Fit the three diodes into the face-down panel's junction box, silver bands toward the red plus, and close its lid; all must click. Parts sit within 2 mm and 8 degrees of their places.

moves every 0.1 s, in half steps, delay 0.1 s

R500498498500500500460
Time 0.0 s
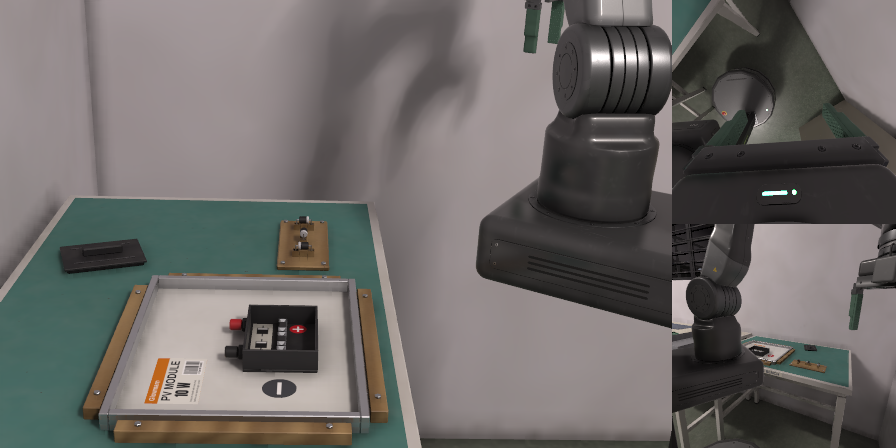C521 R591565647500600500552500585110e584451573

R491504493500498500460
R478510487500496500460
R453522475500492500500
R427536463500488500460
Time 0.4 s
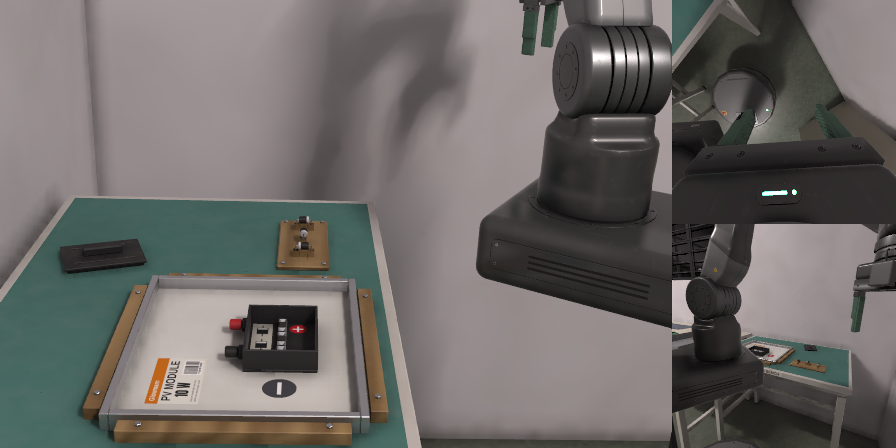C521 R588567645500600500550500586078e583451573

R409546454500486500460
R399552452500484500477
R397554450500482502500
R396554448500482502500
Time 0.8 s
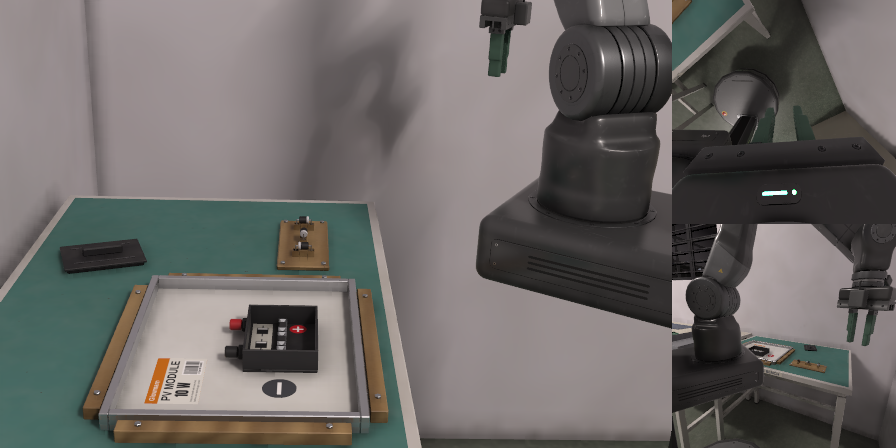C521 R569577636501600500540500592026e576451572

R396552448500482500500
R394552448500482500500
R395552450500482502500
R397554450500482502500
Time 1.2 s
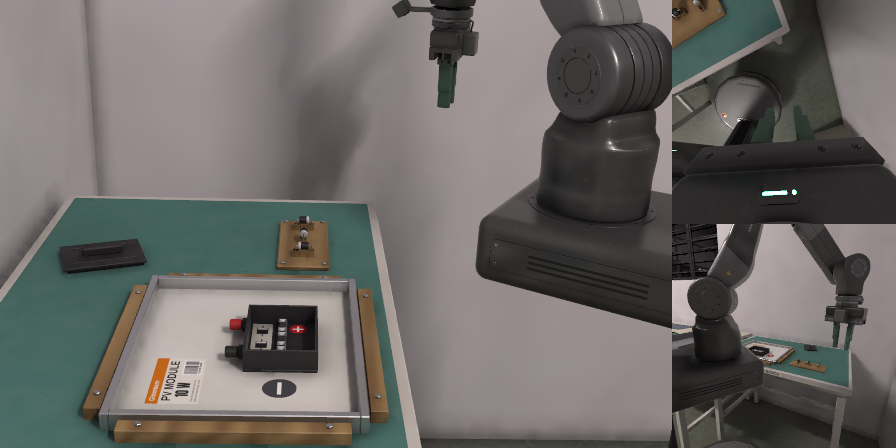C521 R546589626501600500528500596026e563454573

R396554448500482502500
R396554448500482502500
R397552450500482502500
R397552450500482502500
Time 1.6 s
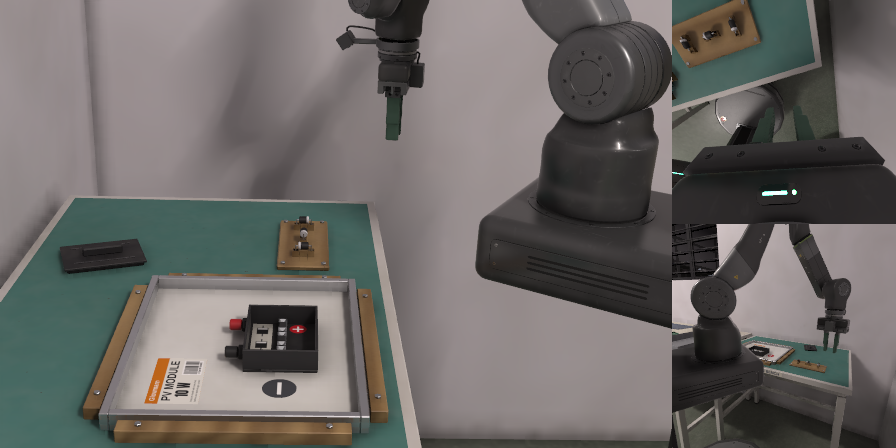C521 R524600615501600500515500599026e547460574

R395554450500482502500
R395554450500482502500
R403556453498484500500
R412560460498486500500
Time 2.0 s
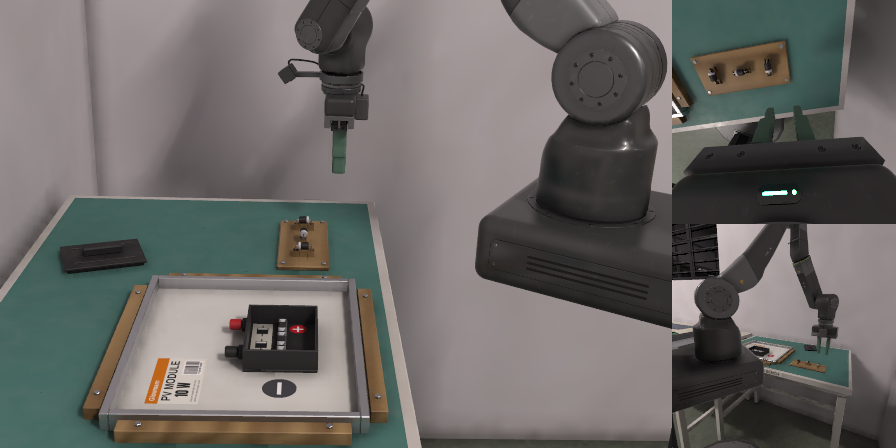C521 R502612605501600501502499600026e529470571

R437556472500488502500
R467546485
R491528495
R500512500
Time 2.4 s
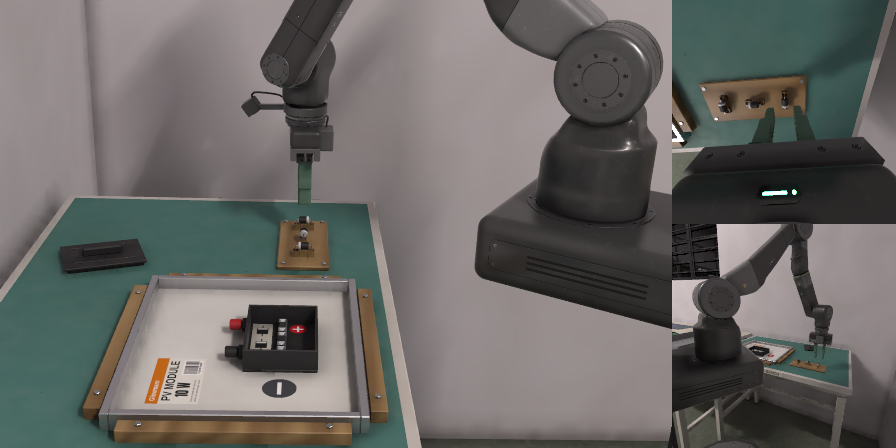C521 R490623599501600500495500600026e516480569

hold
R502498500
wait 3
R502496500
hold
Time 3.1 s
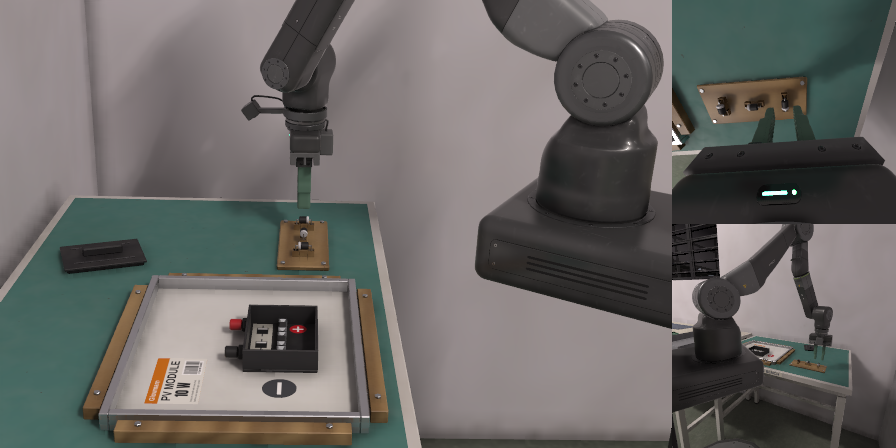C521 R490624599500600500495500600026e515481569

hold
R502502500
R504516499
R504532501500502500500
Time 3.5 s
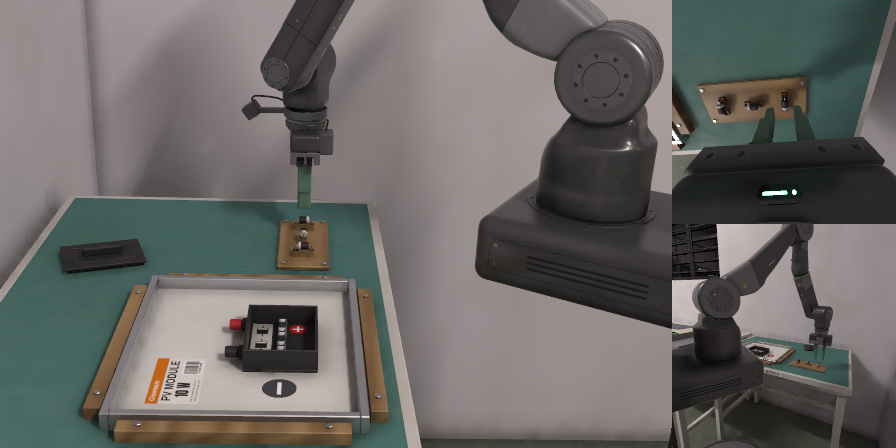C521 R490624600500600500495500600026e515481569

R502538502
R502536502500500500474
R502520500
R500506500
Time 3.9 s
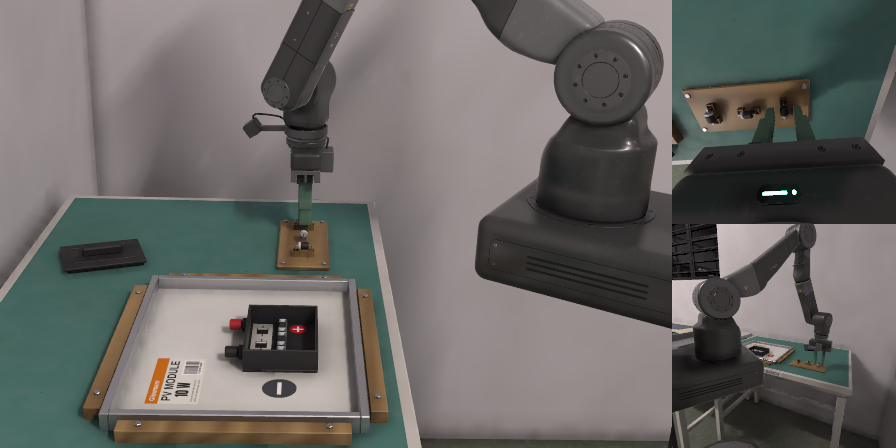C521 R491632600500600500496500600026e511487572

hold
hold
hold
R502496500
R502482500
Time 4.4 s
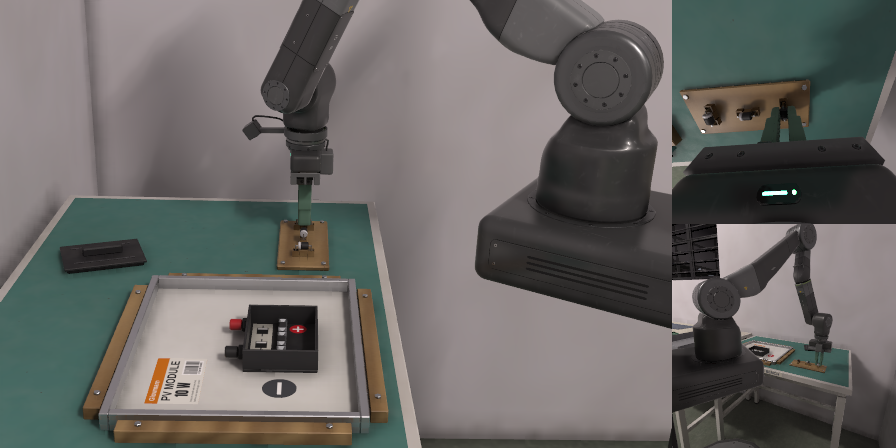C521 R491632600500600500496500600011e510487572

R501466494
R501450471500486500500
R500446441500470500500
R499462407500454500500
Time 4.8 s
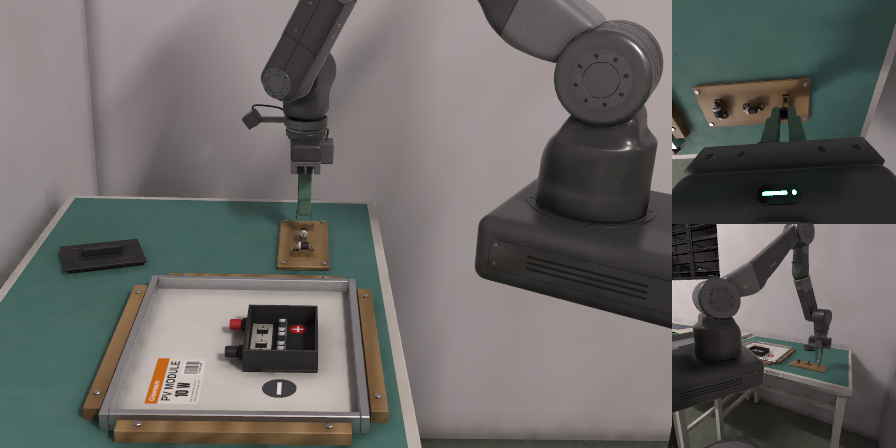C521 R491626598500600500492500600011e514482569

R499486383500442500500
R497500373498436500500
R497500373498436500500
R497498373498436500500
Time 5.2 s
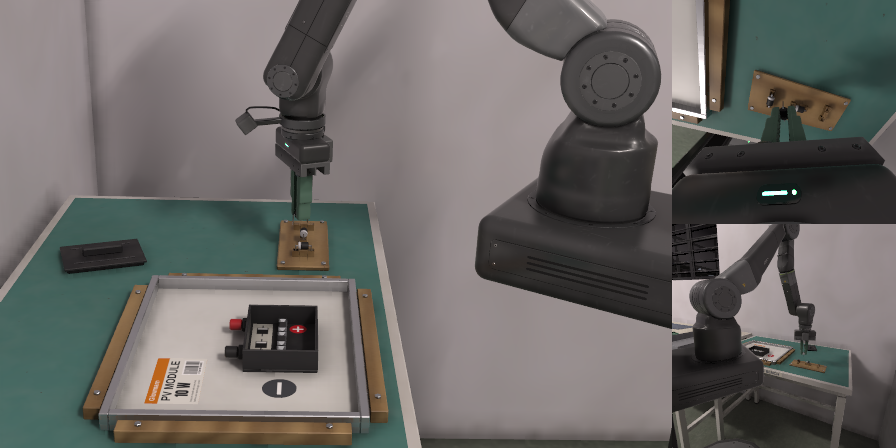C521 R490621575500600501454500589011e513476552

R499498372500436500500
R499500372500436500500
R499500372498436500500
R499500372498436500500
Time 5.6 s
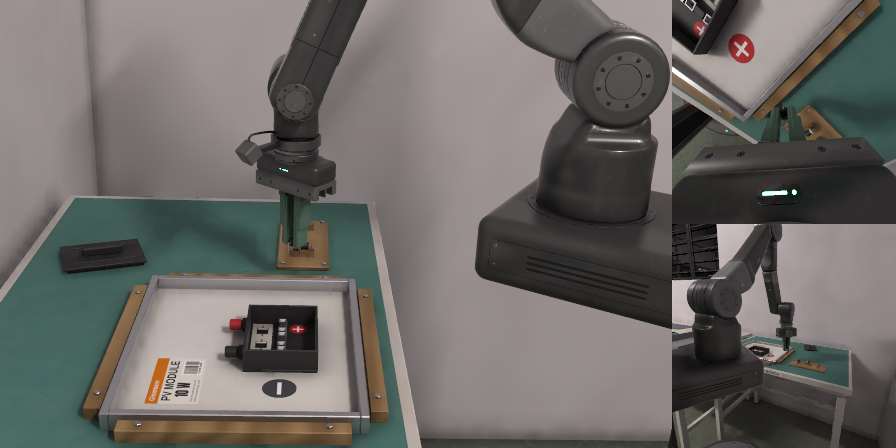C521 R489621548500600501418499557011e513475532

R500500374498436500500
R499500385498442500500
R498500399498450500500
R499504429498464500500
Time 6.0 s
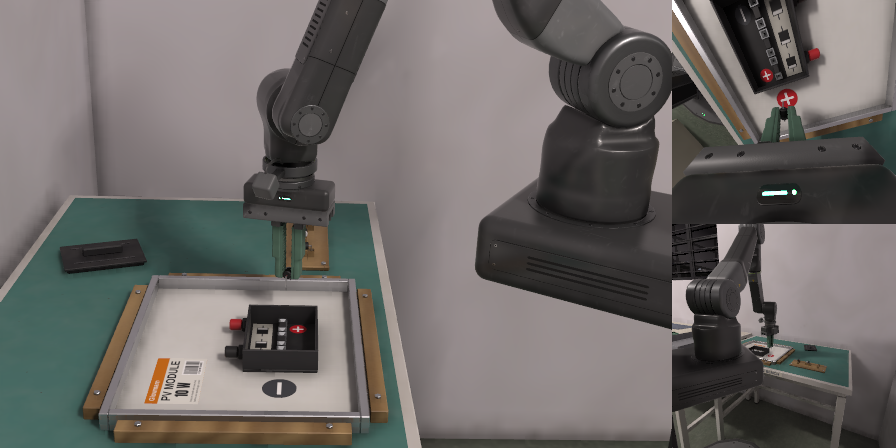C521 R488622521500600501401500515011e516475512

R499508460500478500500
R501506484
R501502496
R500500502498500500500
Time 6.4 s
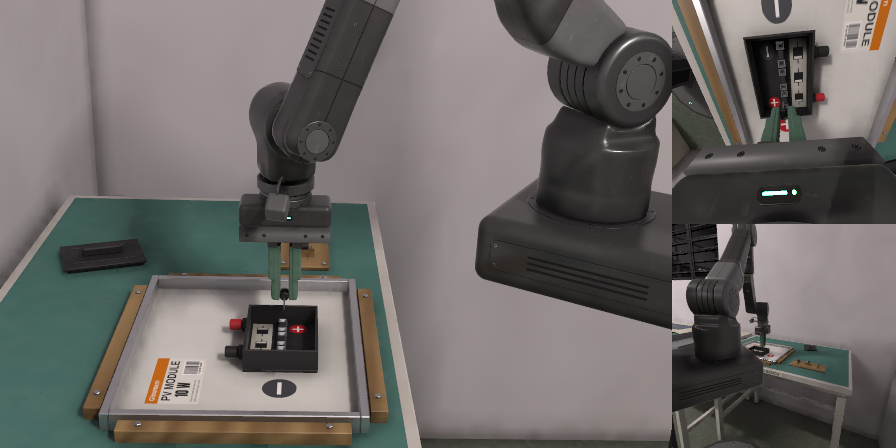C521 R488623510500600501400500496011e517476504

hold
hold
R500512500
R500526498
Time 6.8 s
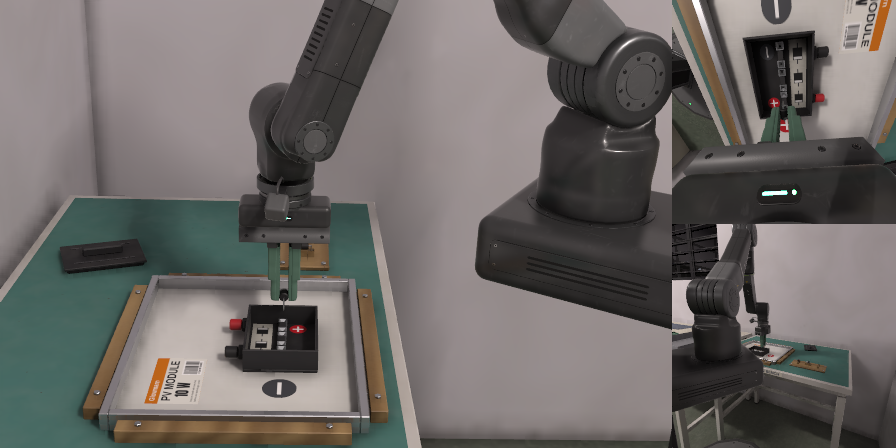C521 R488623511500600500400500496011e517477505

R500534498
R500532500
R502528502
R502526502
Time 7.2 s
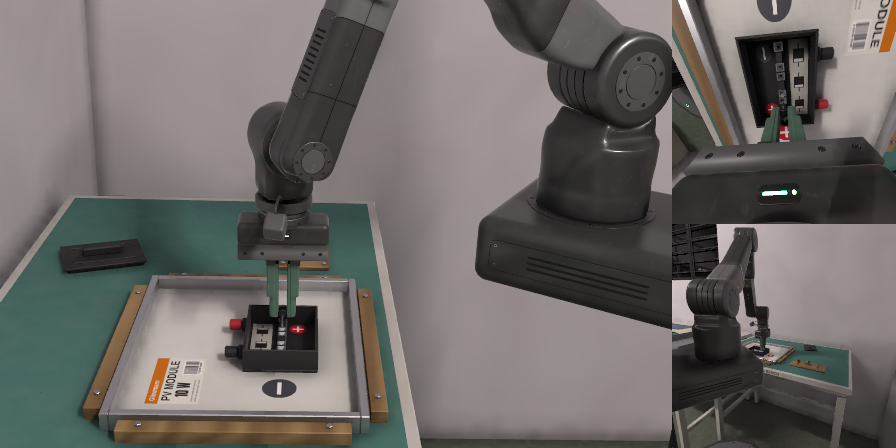C521 R487629510500600500400500496011e512482503

R502526502
R502530502
R502530502
hold
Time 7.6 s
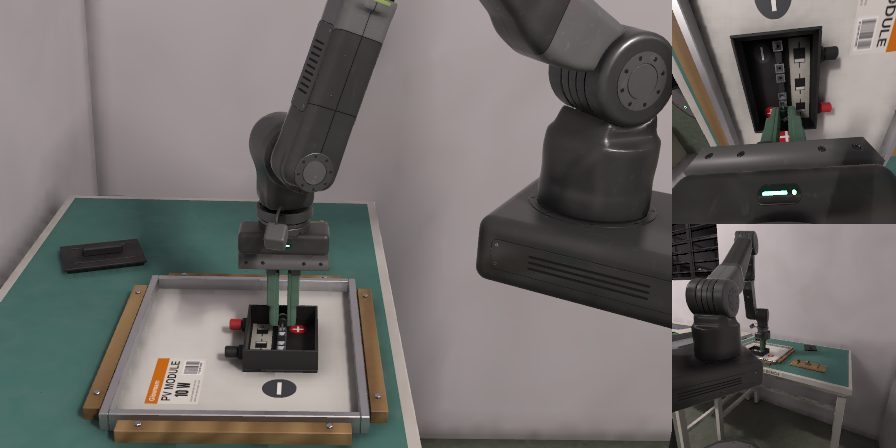C521 R487632510499600500400499496011e510484502

hold
R502514502
R502506502
R502502502
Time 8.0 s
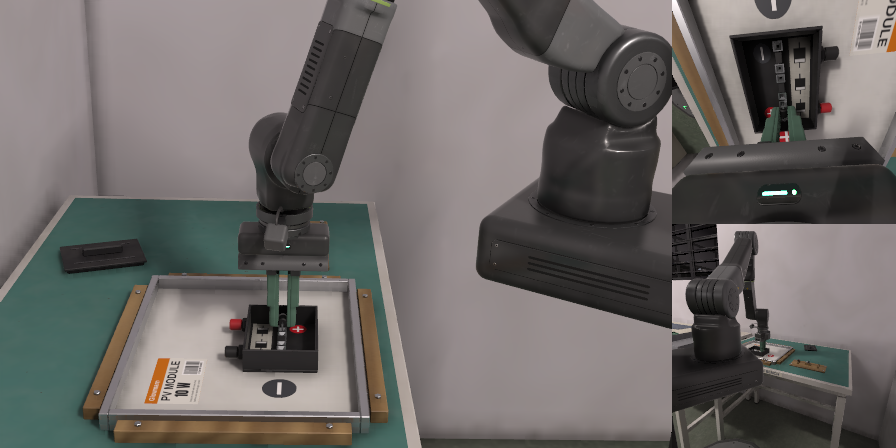C521 R487632510500600500400500496011e511484502

R502496502
hold
hold
R502496502500500500515
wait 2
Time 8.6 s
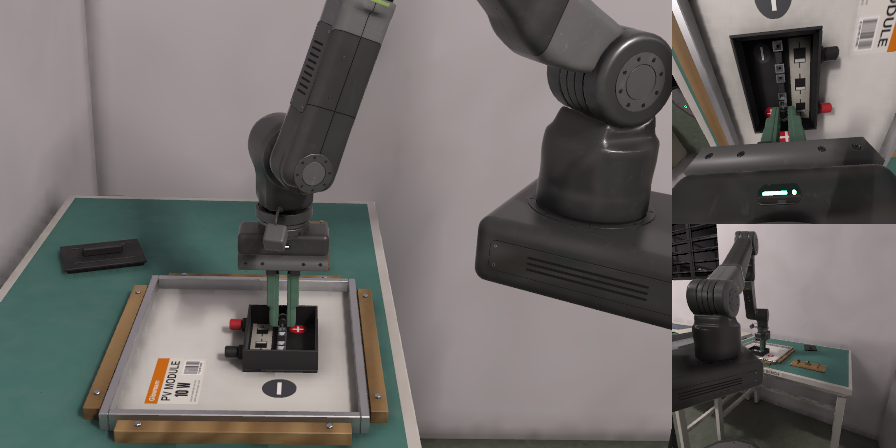C521 R487632510500600500400500496011e511484502

hold
hold
hold
R500496500
R502482500
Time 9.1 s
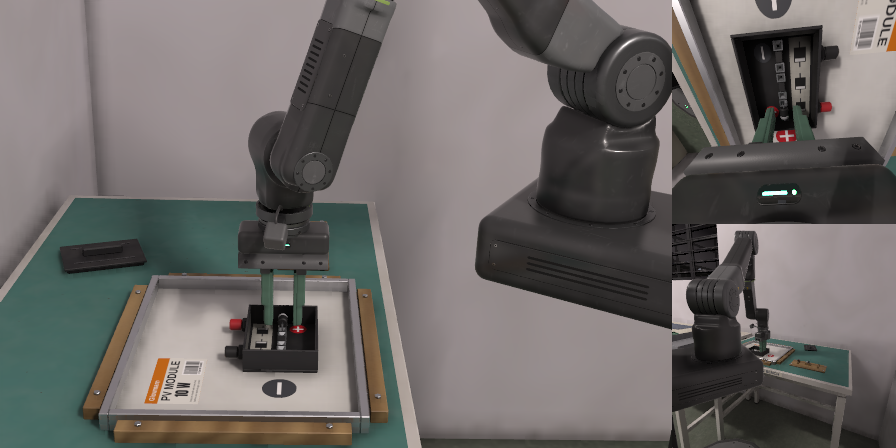C521 R488632510500600500400500496026e511484502

R503466508500504500500
R504458536500524500500
R505462566500548500500
R506478600500572500500
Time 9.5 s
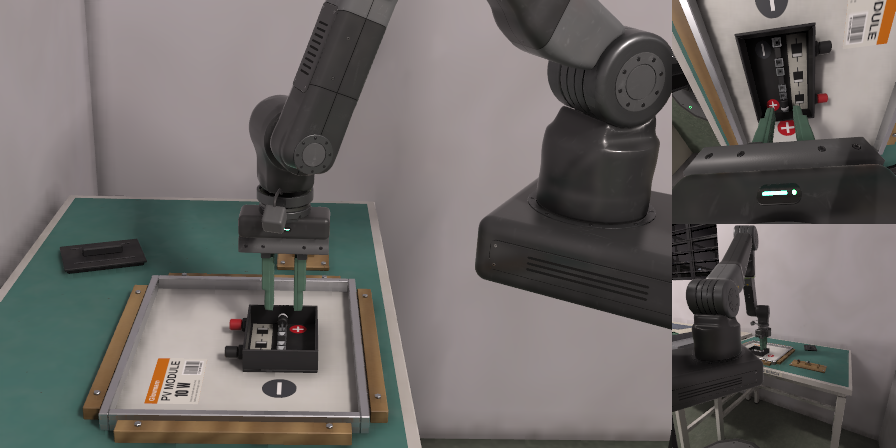C521 R488626513500600500400500503026e514479506

R510492622500588500500
R509498630500594500500
R509500630500594500500
R510500632502594500500
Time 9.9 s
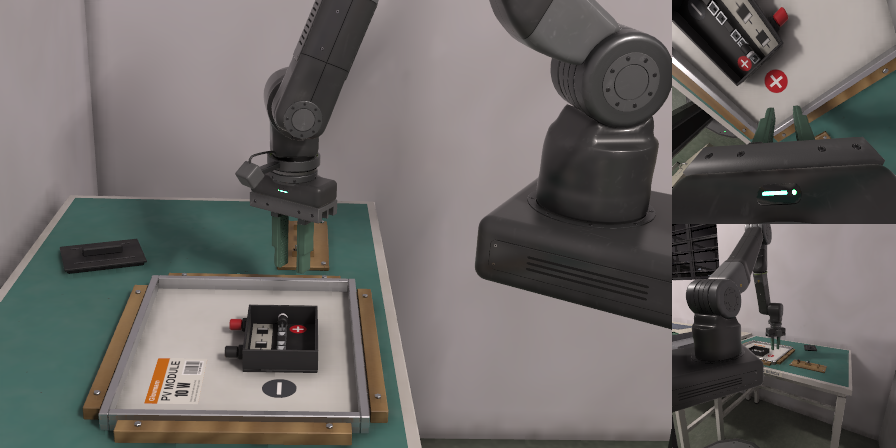C521 R489623537500600499420500560026e513476524

R511500630502592500500
R511500616502584500500
R508502596502570500500
R504512562502544500500
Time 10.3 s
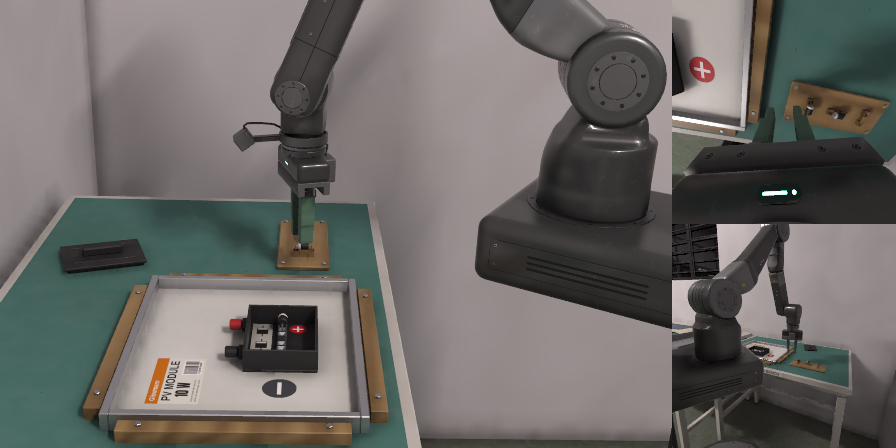C521 R492623564500600500474501597026e512476545

R503522532500522500500
R502518510
R500506502502502500500
hold
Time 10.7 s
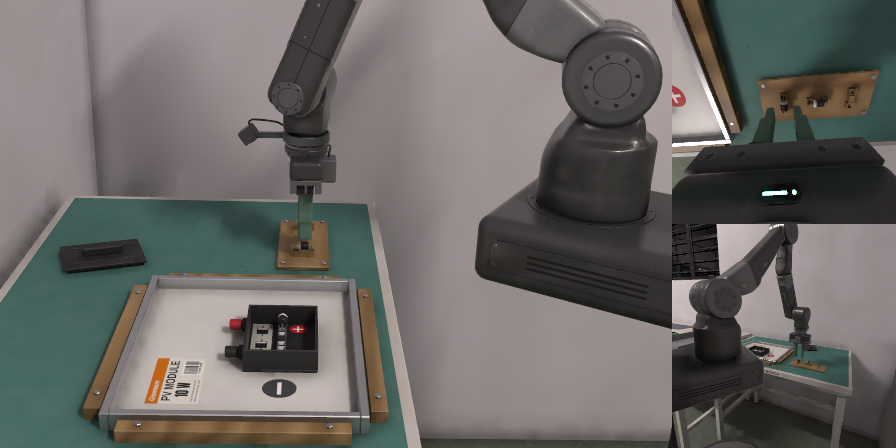C521 R492627573500600499496501600026e510480552

hold
R502510500500500502500
R502520500
R500526500
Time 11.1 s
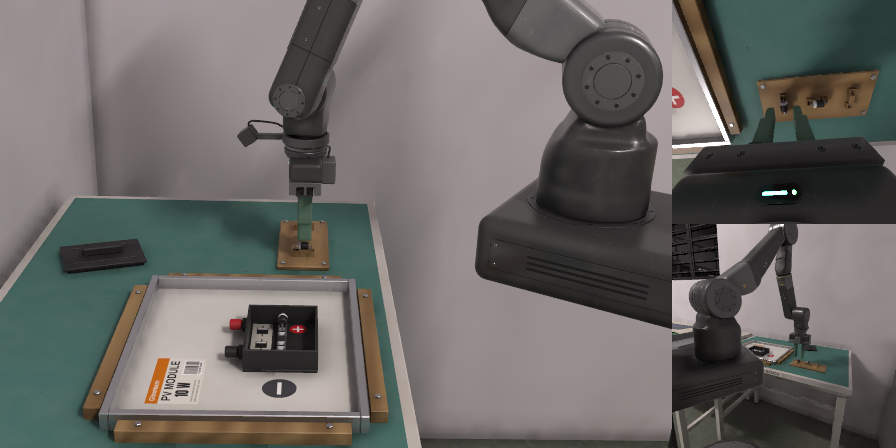C521 R492627572500600500496500600026e509480552

R500522500500500500474
R502514500
hold
hold
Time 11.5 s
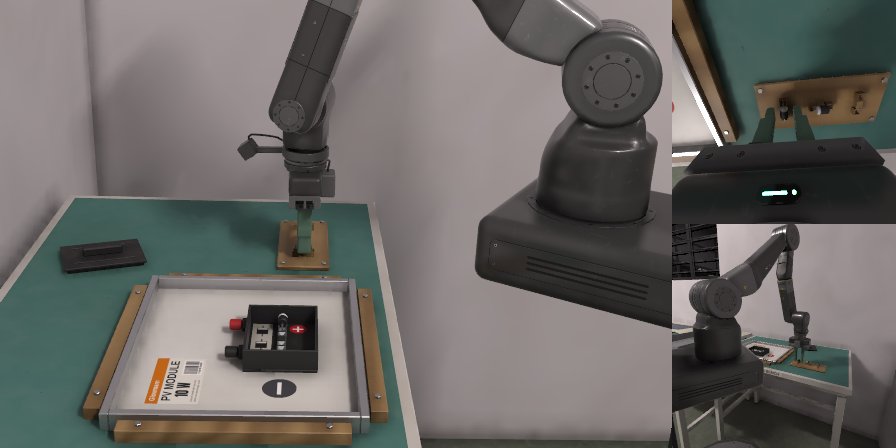C521 R492632572500600500496500600026e506484552

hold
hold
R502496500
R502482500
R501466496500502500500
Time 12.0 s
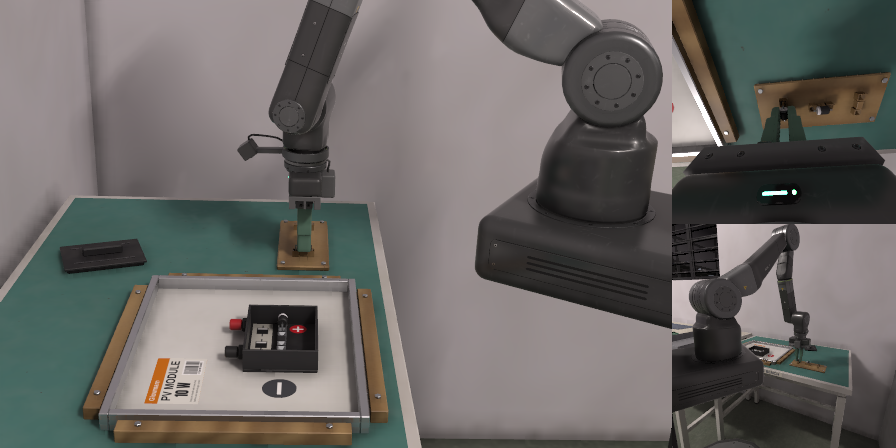C521 R492632572500600500496500600011e506484552

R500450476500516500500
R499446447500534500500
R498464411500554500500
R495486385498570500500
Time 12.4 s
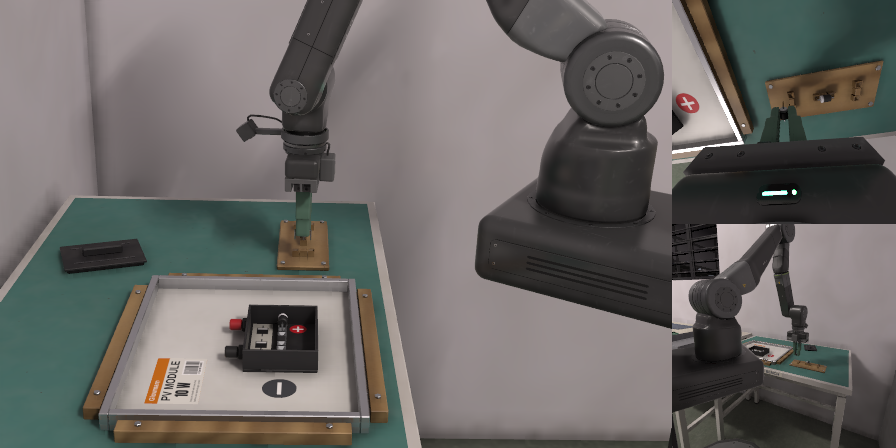C521 R491623567500600501509499600012e512476547

R496498375498578500500
R497500373498582500500
R495500373500582502500
R495500373500580502500
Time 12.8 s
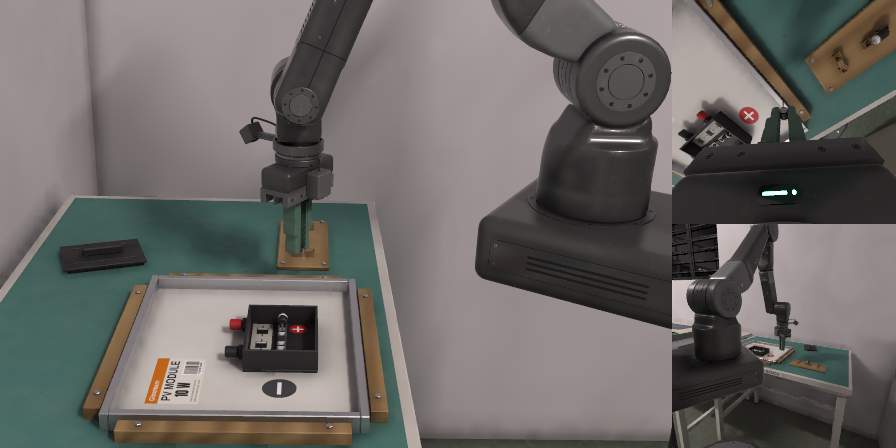C521 R490621542500600500560499580011e514474527

R495500373498580500500
R496500377496580501500
R496504389498572500500
R497510407498560500500
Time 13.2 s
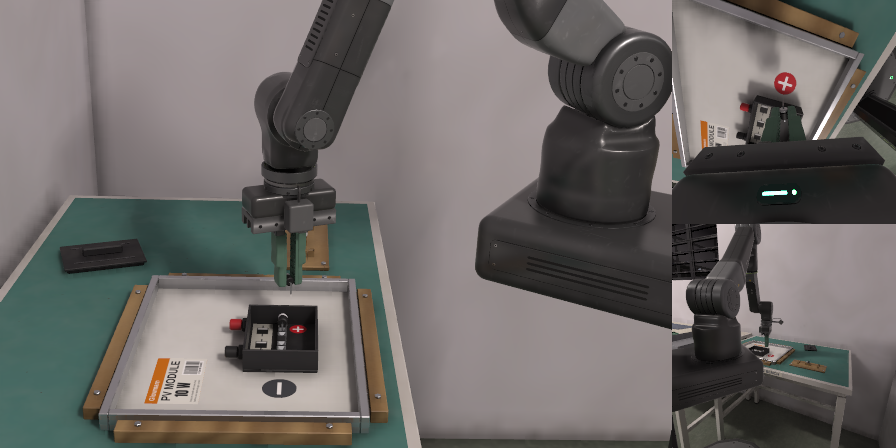C521 R489621515500600501594500534011e517475508

R499520441498538500500
R500526476498518500500
R501520496
R500506500
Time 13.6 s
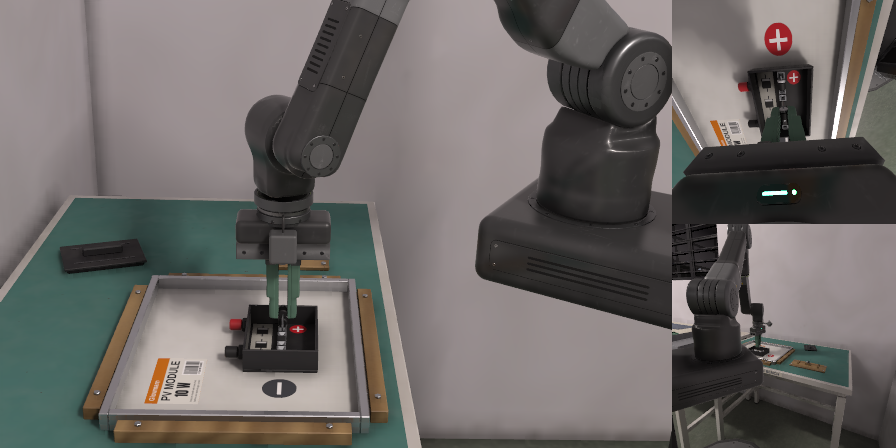C521 R488625501500600500600500504011e517479498

hold
hold
R500510500
R500518500
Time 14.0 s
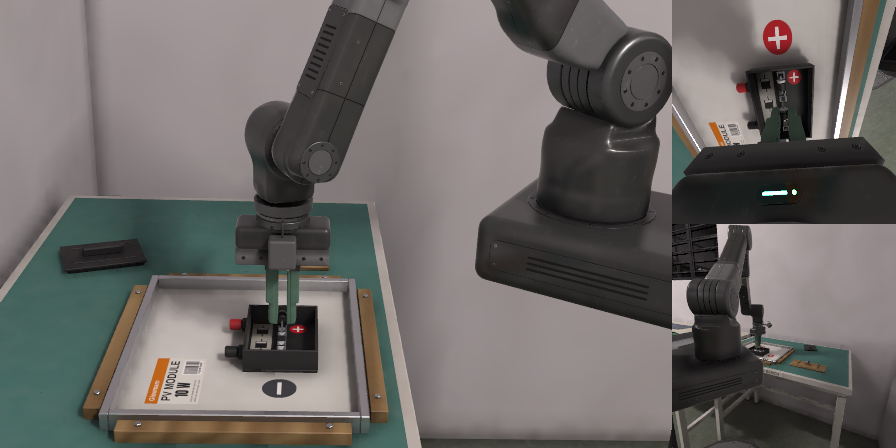C521 R488626501500600500600500504011e517480498

R500522500
R500520500
R500522502500500502500
R500524502
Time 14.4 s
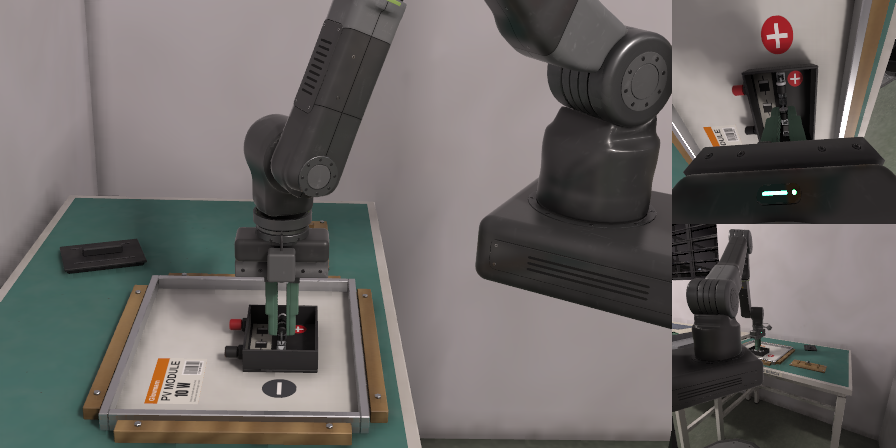C521 R488631501500600500600500504011e514483496

R500526502
R500528502
R500524502
hold
